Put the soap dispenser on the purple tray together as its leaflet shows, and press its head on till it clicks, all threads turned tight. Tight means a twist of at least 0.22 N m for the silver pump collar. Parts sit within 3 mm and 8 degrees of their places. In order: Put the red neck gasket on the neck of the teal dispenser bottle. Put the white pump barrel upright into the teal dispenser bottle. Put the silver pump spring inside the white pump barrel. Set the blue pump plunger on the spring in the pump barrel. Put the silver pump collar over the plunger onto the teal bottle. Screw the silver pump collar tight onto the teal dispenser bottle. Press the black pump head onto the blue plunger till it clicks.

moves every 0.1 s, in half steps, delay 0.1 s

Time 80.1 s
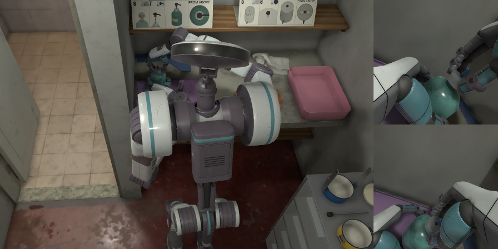C553 R473835597501600501402500518033t522531653i533585655m509583654e602800551 L473856594488531594599500513082t522492653i530391655m506389655e466862444

R500500497499584502500t501513497i500494498m500493498
R498500499500594500500
R497500500503598500500i499495499
R496498499503602500500
R496498499501608498500t501509498i499497499m499496499
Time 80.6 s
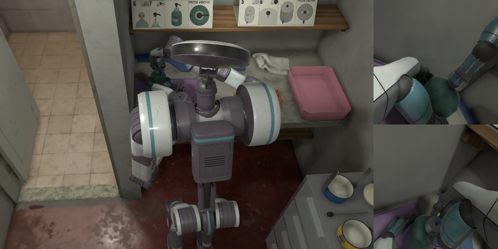C553 R474835596500600499444500583031t521532653i534583654m509582654e596814543 L473856594488531594599500513082t522492653i530391655m506389655e466862444

R497500500501610498500t500502500i500499500m500499500
R497498500504584498500t501500500i501500500m501500500
R497498500503502497500t501500500i501501500m500501500e496494505
R500500500503426497500t501500500e573478519
R504500501501396498500i500502500m500501500
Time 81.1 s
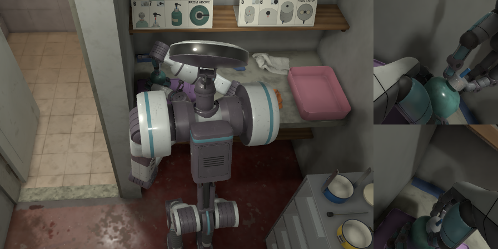C553 R473835596500600500480500598035t522529653i534584654m509584654e584819541 L473856594488531594599500513082t522492653i530391655m506389655e466862444

R504500501499392502500t499500500i500501500
R500498500497396503500
R499498502497402503500t500501500i499500501m500499501
R500498500497408503500t500502500i499502501m499500501
R502498501497412503500t500507499i499499500m499498499
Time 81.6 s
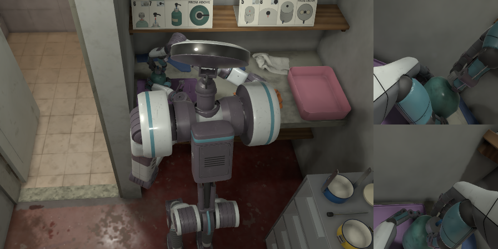C553 R473835596501600501412501548036t521528653i534586655m510584655e598811545 L473856594488531594599500513082t522492653i530391655m506389655e466862444

R499498502497446503500t501512498i499496499m499496498
R499498502499514502500t501515497i500494499m500494498e498514490
R498500499499566502500i500495499
R498500496499588502500t501514497i499493499m500494499
R498500499502594501500
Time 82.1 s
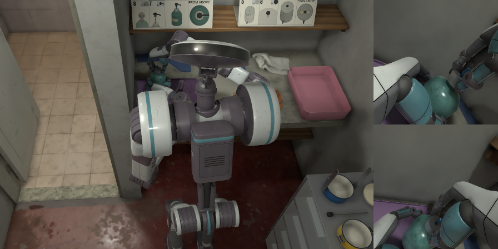C553 R474835596500600499413500548031t521532653i534584654m509583654e599810546 L473856594488531594599500513082t522492653i530390655m506389655e466862444

R497500500503600500500t502513497
R497500500501606498500t502511498i500496499m500496499
R496500499501608498500t501505499i500498499m500498499e403528485
R496500499503610497500t500501500i499500500m500500499
R497500500503554497500t500500499i500501500m500501500
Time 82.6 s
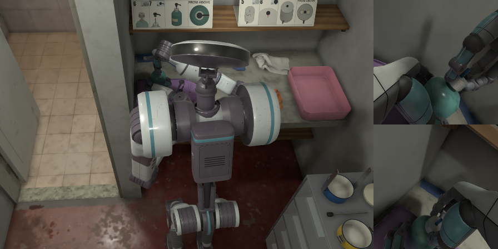C553 R474835596499600499489501599032t521531653i534584654m509582654e584820540 L473856594488531594599500513082t522492653i530391655m506389655e466862445

R496498499503466497500t501500500e534488510
R502500501501408498500i500501500m500501500
R506500502500392500500t500499500i500502500m500501500
R503498500499394502500t499498500i500503500m500503500
R500498500497400503500m500502500e565460523
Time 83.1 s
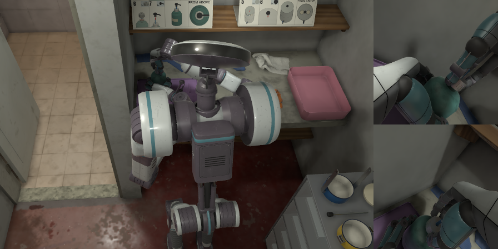C553 R473835596502600500436501577037t521528653i533586655m509585654e594816543 L474856594488531594599500513082t522492653i530390655m506389655e466862444

R499498502497406503500t500504500i500497500m500498500
R500498503497410503500i500498500m500498500
R499498502497416503500t501502500i500499500m501500500
R499498502497472503500i500498500m500499500e493502499
R498498499497542503500t500506499m500498500
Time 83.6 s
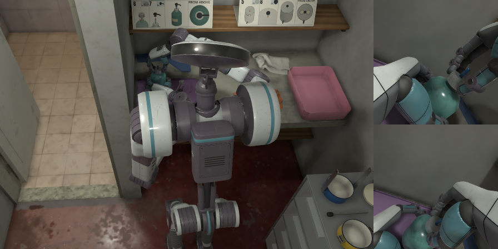C553 R473835597500600501402500520035t522529654i534585655m509585654e599808547 L473856594488531594599500513082t522492653i530391655m506389655e466862444

R500500497499580502500t501512498i500495499m500495499
R498498499500590500500t501516497i499494499m500494498
R496498499500594500500t502513497i499494498
R496498499503602500500i499493498 Lt502484500i499510500m501507499
R497498500503608500500t502508498i499496499m500497499
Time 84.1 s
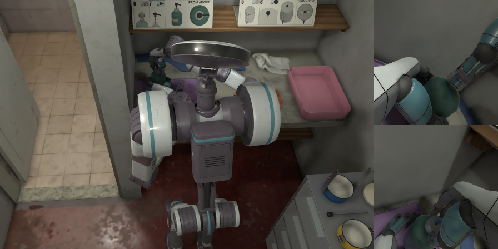C553 R474835596500600499441501581031t520532653i534584654m509582654e595816542 L473856594488531594599500513082t522492653i530390655m506389655e466862444

R497498497503610500500t501503500i500499500m500499500
R496498499503596497500t500499500i500501500m500501500
R496498499503520497500i500501500m500501500e475496502
R497498500503438497500t501499500i500502500m500502500
R506498502501400498500i500502500 Lt499484499
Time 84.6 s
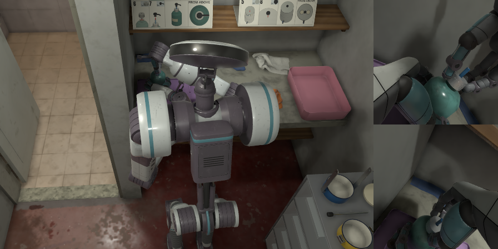C553 R472835596500600500493500600035t520529653i534584654m509584654e577822538 L473856594488531594599500513082t523492653i529391655m506389654e466862444

R506500499499392502500t500498500i500503500m500503500
R502498501499396502500m500502500e577460523
R499498502499402502500t500502500i500499500m500499500
R500498500497406503500t501502500i500499500m500501500
R502500501495410503500t501506499i500498500m500499500
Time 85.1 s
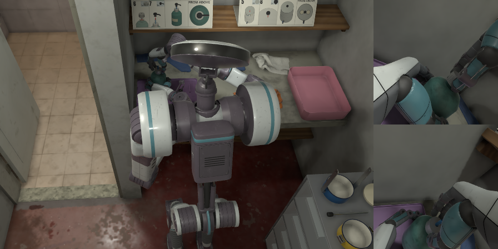C553 R473835596502600501414501551037t521528653i534587654m509585654e597813544 L473856594488531594599500513082t522492653i529391655m506389654e466862444

R500496503497424503500t501510498i499497499m500497499
R499496502497458503500t501515497i499494499m500493498
R497498500497486503500
Rt500513497i500494499
hold
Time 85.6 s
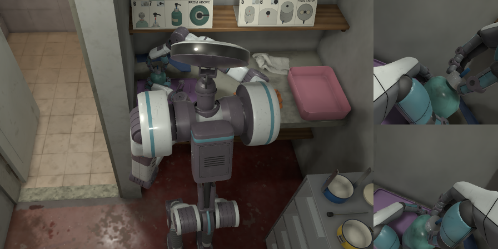C553 R473835596499600500400499509031t522532653i533584654m509584654e598807548 L473856594488531594599500513082t523492653i529391654m506389654e466862444

R498500499500512500500e497512495
R498500499498546499500e500530482
R498500499498576499500
R498500499503590500500
R497500500503594500500
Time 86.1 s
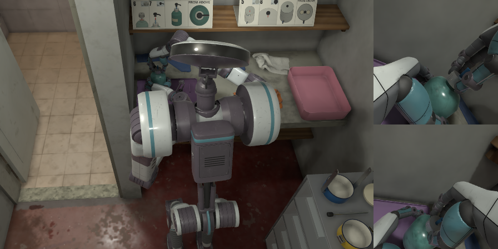C553 R474835596500600499412501547031t521533653i534584654m509584654e598812545 L473856594488531594599500513082t522492653i530391655m506389654e466862444

R496500499503598500500
R497498500503604500500
R497498500501610498500t501506499i499498500m500497500
R497500500503612497500t501500500i500501500m500499500
R497498500503562497500m500501500
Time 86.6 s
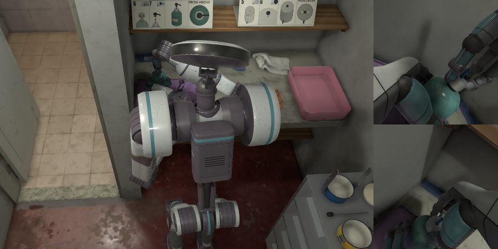C553 R473836596499600498488501599032t520532653i534584654m509584654e584822538 L473856594488531594599500513082t522492653i530391655m506389654e466862445

R497500500503474497500t501500500e527488512
R503500503501412498500i500501500m500501500
R506498502500394500500t500499500i500502500m500501500
R504498501499394502500e586464522
R500500500499400502500t498500499
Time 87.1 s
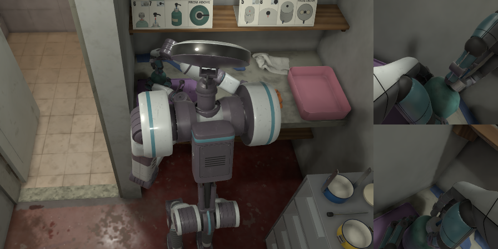C553 R473836596501600500446501584036t522529653i534586654m509586654e589820540 L474856594488531594599500513082t522492653i530391654m506389654e466862445

R499498502497404503500t499501500i500498501m500498501
R499500502497406503500t500503500i499500500m499500500
R500498503497414503500t501507499i499499499m500498499
R499498502497470503500t501512498i499497499m500497498e492500501
R497498500497542503500t501514497i500495499m500495498
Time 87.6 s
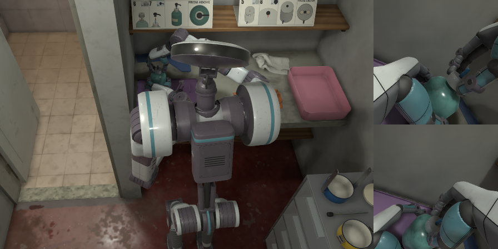C553 R473835597501600501402500521033t521532653i533586654m509584653e598810546 L473856595488531594599500513082t522492653i529391654m506389654e466862444

R498500496499582502500
R500498497502594501500t502513497i499494499m500496499
R496498499502598501500i499494499
R494498501501602498500m500496499
R496498499501606498500t502509498i500496499m500497499
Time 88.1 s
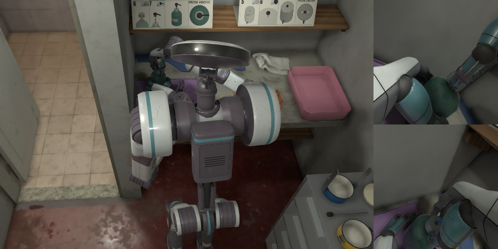C553 R474836596499600499443501582031t520533653i533585654m509583653e594818541 L473856594488531594599500513082t522492653i529390654m506389654e466862444

R496500499503610500500t501503500i500499500m500499500
R497498500504590498500t501500500i500501500m500501500
R496498499503510497500e486496504
R497500500503432497500t501500500i500502500m500501500
R506500502501398498500m500501500
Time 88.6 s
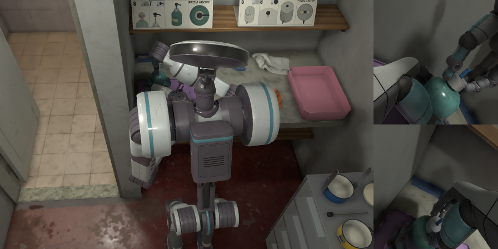C553 R472836596500600500491500600035t521530653i534586654m509585654e577824536 L473856594488531594599500513082t522492653i530391655m506389654e466862444

R506498502499394502500
R502498501499398502500t499501499e573460525
R499500502499402502500t500501500m500501501
R499498502497406503500i500496500m500498501
R502498501495408503500t500504500i500499500m500500501
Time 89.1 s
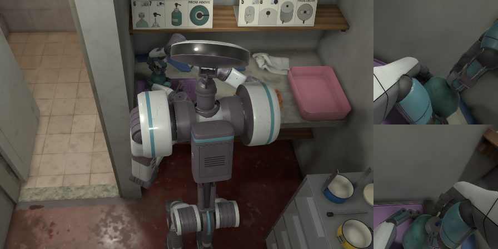C553 R473836596501600501409501542037t521529653i534586654m509586654e598812544 L473856594488531594599500513082t522492653i529391655m506389654e466862444

R502498501497444503500t501509499i499498500m500498499e491486511
R499498502497514503500t501513497i499497499m500496498
R497502497499568502500t501513497i499495499e498538475
R498500499500590500500t502514497i500494499m500495499
R497500497502596501500
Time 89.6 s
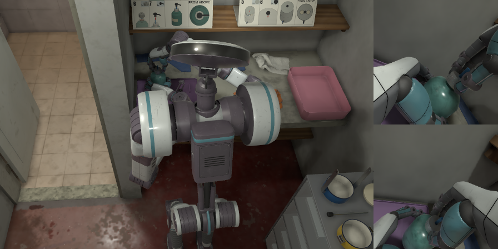C553 R474836596500600500413500550031t521533653i533585654m509584654e597814543 L473856594488531594599500513082t522492653i529390654m506389654e466862444

R497500500503600500500
R496500499501606498500t502512498
R494500501501610498500t501505499i499498499m500498499
R496500502504608498500t500501500i499500500m500499500e392516483
R497500500504546498500t501500500i500501500m500501500
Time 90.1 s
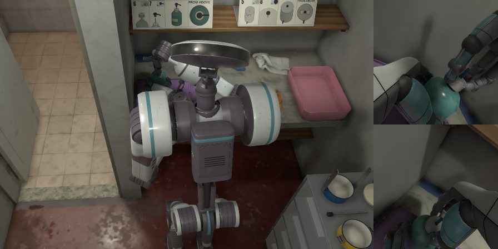C553 R473836596499600499501501600032t519531653i533584654m509583654e576825535 L473856594488531594599500513082t522492653i529390655m506389654e466862445

R497500500503458497500i500501500
R502500501500406497500t501500500i501502500m500502500 Lt499484500
R506500502500392500500t500499500i500503500m500502500e596468525
R504498501499394502500t499500499i500502500m500502500
R500498500497398503500
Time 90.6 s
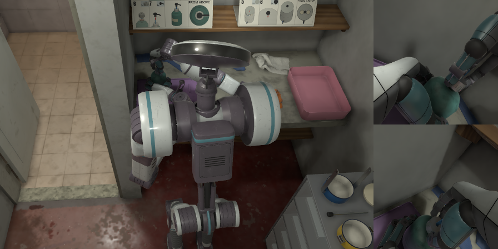C553 R474836596502600500435501576038t521529653i534587654m509586654e593819540 L474856594488531594599500513082t521492653i529391655m506389654e466862444

R497498500497402503500t501502500i500497500m500497500
R500498503497406503500t501503500i499500500m500499500
R502498504497426503500t501508499i500498500m500498500
R500498503497492503500t501513498i500497500m499497499
R499500502499558502500t501514497i500495499m499495498
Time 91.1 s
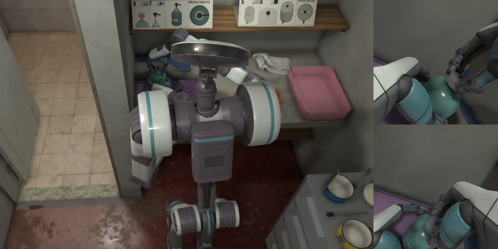C553 R473836597501600501402501519034t522531653i533585654m509585654e597810546 L473856594488531594599500513082t522492653i529391654m506389654e466862444

R498500499499588502500t501514497i499494499m500494498
R497498497502594501500
R496498499503598500500
R497500500503604500500
R497498500503608500500t501508498i500497499m500497499e412528481
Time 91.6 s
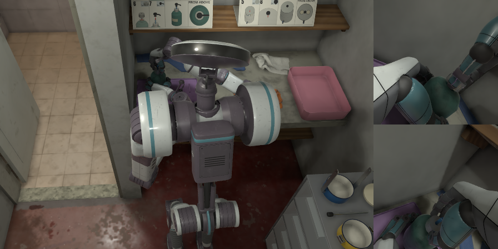C553 R474836596500600499448501585031t521533653i533584654m509583654e593819540 L473856594488531594599500513082t522492653i529390655m506389654e466862444

R497498500501610498500t500501500i500499500m500499500
R496498502503570497500t501500500i500501500m500501500
R496500499503484497500t501500500
R500500500503418497500t501500500i500502500m500501500e581478521
R506500502500394500500i500502500m500501500
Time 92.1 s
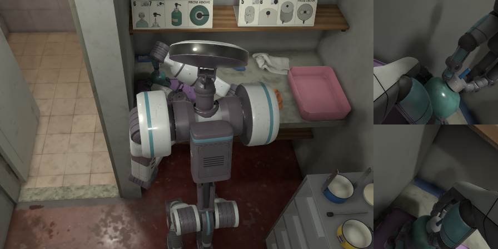C553 R472836596500600500485501599034t521530653i534585654m509585654e578824537 L473856594488531594599500513082t521492653i529391655m506389654e466862444

R504498501499394502500t499500500m500502500
R502498501497400503500t499500499m500501500
R499498502497404503500t500501500i500498500m500499501
R500498503497406503500t500503500i500500501m500501501
R500498503497410503500t501507500i500499500m500499500
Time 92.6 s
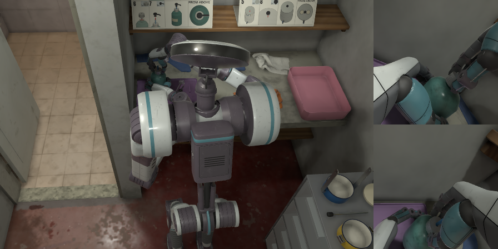C553 R473836596502600501411501545037t521529653i534586654m509586654e597814543 L473856594488531594599500513082t521492653i529391655m506389654e466862444

R500498503497464503500t501512498i499497499m500497498e495494506
R497498500497536503500t501515497i499494498m499494498
R497500497499580502500
R498498499502594501500t502514497i500494499m500495499
R497500500502596501500
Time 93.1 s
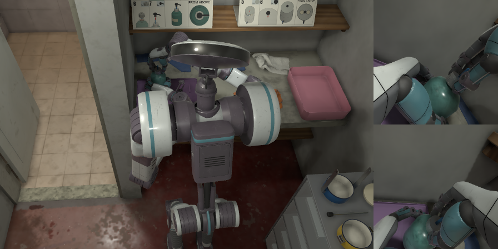C553 R474836596500600499416500554031t521533653i533584654m508584654e598814543 L473856594488531594599500513082t522492653i529390655m506389654e466863444

R496498502503602500500
R496498502501608498500t502511498i499496499m500497499
R496498499501610498500t501504500i499499500m500499500
R497498500503596497500t500501500i500501500m499500500
R497498500503520497500t500500499m500501500e477498499
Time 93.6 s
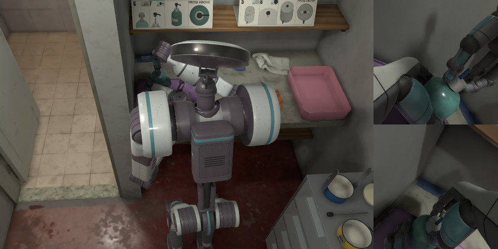C553 R473836596498600499496501600032t520531654i534584654m509584654e580824536 L473856594488531594599500513082t522492653i529391655m506389654e466863445

R499500502503438497500i500501500
R504500501501400498500t501500500i500502500m500501500
R506500499500392500500t499500500i500502500m500502500e594468524
R502498501500394503500i500501500
R499498502497398503500t500501499m500500501
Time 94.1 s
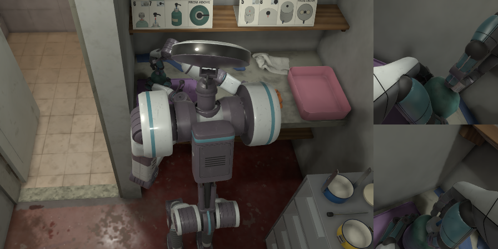C553 R473836596502600501438500578037t521529653i534586654m509586654e590820539 L474856594488531594599500513082t521492653i529391655m506389654e466862444

R499498502496404502500m500500501 Lt501484499i501510500m499506499
R500496503497408503500t501506499i500499500m500499500
R500498503496426505500t501510499i499497500m500497499
R500498503497462503500t501515498i499494499m500495498
Rt500514497m500495498
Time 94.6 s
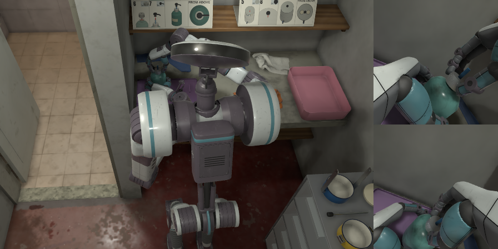C553 R473836596500600501401500511032t522532653i533585654m509585654e597810546 L473856594488531594599500513082t522491653i530390654m505389654e466862444

Rt500513497i500494499m500495498
Rt500513497
R497500500499518502500e496516489
R497500500500552500500e499534476
R498500499500580500500
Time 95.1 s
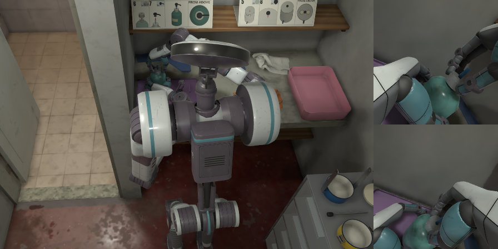C553 R473836596500600500402500520031t522533653i534584654m509584654e597810546 L473856595488531594599500513082t522491653i530390654m505388654e466862445

R498500499500592500500
R497500500502596501500
R496500502503600500500
R497500500501606498500t501511498i499496499m500496499
R497500500501610498500t501505499i500498500m500498500
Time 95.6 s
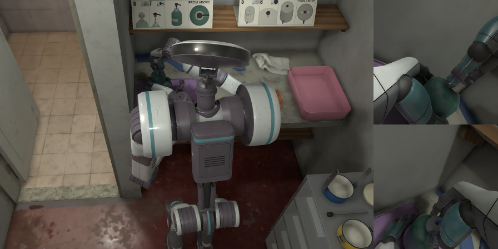C553 R473836596499600499452501588031t521533653i534584654m509584654e591821538 L473856594488531594599500513082t522491653i530390654m505388654e466862445

R497500500503608497500t501500500i501500500m500499500e393516481
R497498500504546495500t501500500i500501500m500501500
R499500502503458497500t501500500
R503500503501406498500i500502500m500502500e591480522
R506500502500394500500t499499500i500503500m500502500
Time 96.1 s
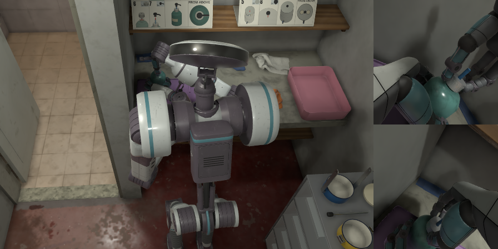C553 R473836596501600499479501598035t523530653i534585655m509586654e578825535 L473856594488531594599500513082t522492653i530391654m505389654e466862444

R502498501499394502500t498500499i500502500
R499498502497398503500m500500499
R499498502497402503500t499501500i500496500m500497500
R502498501497406503500t500503500i499499500m500500501
R500498503496426505500t500508499i499498499m500499500
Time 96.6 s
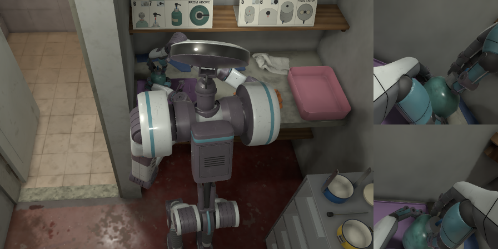C553 R473836596502600501408501539036t522529653i534585655m509586654e596815543 L473856594488531594599500513082t522492653i530391654m505389654e466862444

R500498503497492503500t501512498i499497499m500497499
R500500500499558502500t501514497i500495499m499495498
R500500497500588500500t501513497i500494499m499495499
R498500499500594500500i499493499
R496500502502598501500m500496499
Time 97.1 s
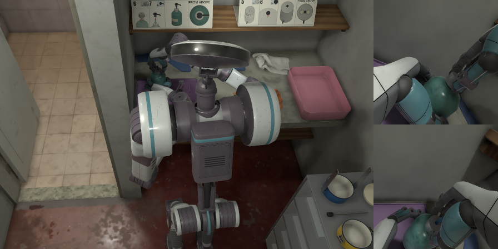C553 R474836596500600499420501560031t521533653i534585654m508584654e597815542 L473856594488531594599500513082t522491653i530390654m505389654e466862444

R494500501503604500500t502513498e431534479
R496500499501610498500t501507498i500497499m500498499
R497500500501612498500t501501500i501500500m499500500
R497500500503570497500t501501500i500501500m500501500
R497500500503484497500t501501500e516490508 Lt500484500i499510501m501507500
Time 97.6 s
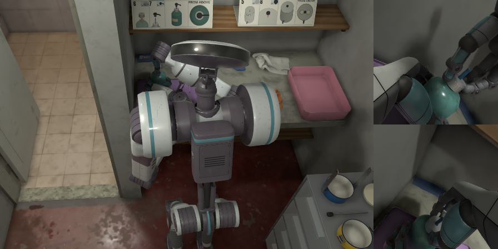C553 R473836596498600499502501600032t520531653i534584654m508584653e577825536 L473856594488531594599500513082t522491653i530390654m505389654e466862445

R502500501503418497500t501501500i500502500m500501500
R506500502501394498500t500500499i500502500m500501500
R504500501499394502500m500502500e587466523
R499496502497400503500m500501500
R499498502497404503500t500499500i500499500m501499501
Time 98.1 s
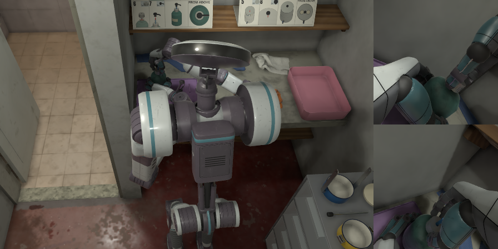C553 R474837596502600501432501574036t521529653i534586654m508586654e592819540 L474856594488531594599500513082t521491653i530390655m506389654e466862444

R500498503497406503500t500500501i499500500m501501500
R500498503497412503500t500505500i500498500m500499500
R500498503497464503500t501511498i499496499m500497499e492496504
R497500500497536503500t501514497i500494499m500494499
R498502496499580502500
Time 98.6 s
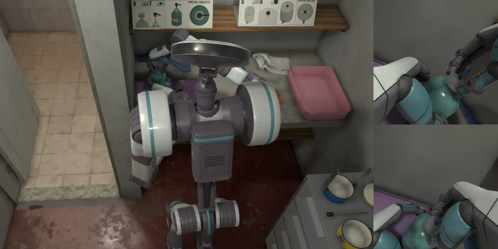C553 R473836597500600501403500525032t521531653i533585654m509584654e597811545 L473856594488531594599500513082t522491653i530390655m506389654e466862444

R498500496500592500500t502513498i499493499m500496499
R497500500500596500500
R494500501502602501500t503513498
R496500499503608500500t503510498i499495499m500497499
R496500499503610497500t501504500i500499500m500499500
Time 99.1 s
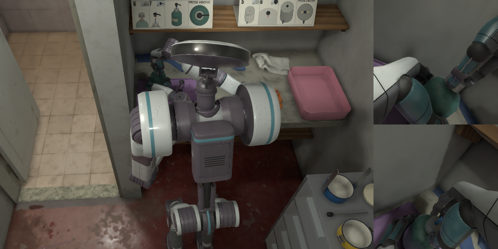C553 R474836596499600499467501595031t520532653i533584654m509583654e585823537 L473856594488531594599500513082t522491653i530390655m506389654e466862444

R497500500503596497500t500501500i501500500m500500501
R497500500503520497500t501500500i500501500m500501500e477500499
R497500500503438497500
R504500501501400498500t501500499i500502500m500501499e596474525
R504500501499392502500t499500499i500502500m500502500
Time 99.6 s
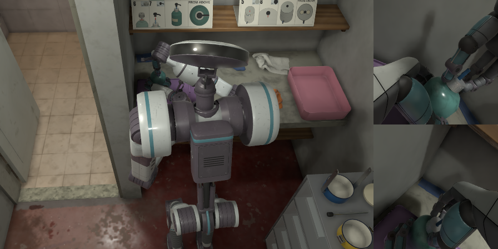C553 R473837596501600500473500596035t521529654i534585654m509584654e580824536 L473856594488531594599500513082t521491653i530390655m506389654e466862444

R502500501497396503500m500502500
R499498502497400503500t501500500i500499500m500500501
R499498502497404503500t501501500i500499500m500501500
R500498503497406503500t501507499i500497499m500498499
R500498503497442503500t501512498i499495499m500495498
